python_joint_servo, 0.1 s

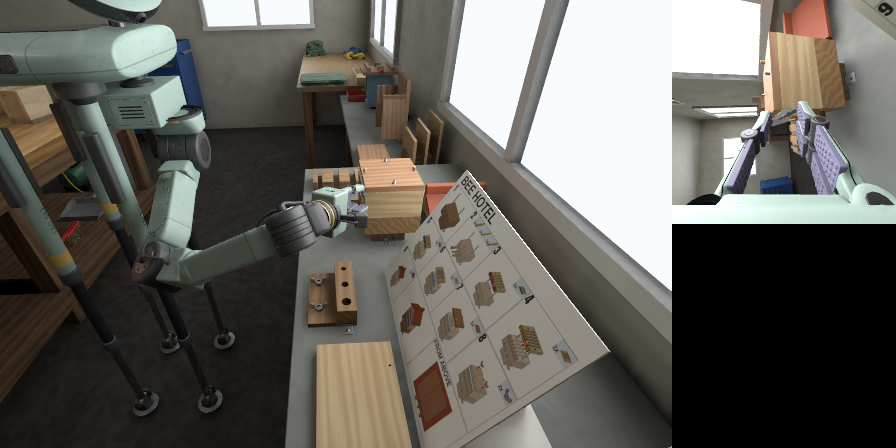R joints 92 65 -57 90 -49 84 30, 673 -259 182, 53 81 -24, -9 -23 -97, 32. Torso joints 591. Base. Camera 598 -927 568, 3 83 -56, 100 -5 -2
arm.servo_j([1.599, 1.138, -0.987, 1.574, -0.860, 1.459, 0.525])
arm.gripper.move(0.032)
torso.move(0.591)
base.move(0.000, 0.000, 0.000)

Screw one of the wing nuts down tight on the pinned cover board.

arm.servo_j([1.601, 1.278, -1.031, 1.528, -0.950, 1.625, 0.439])
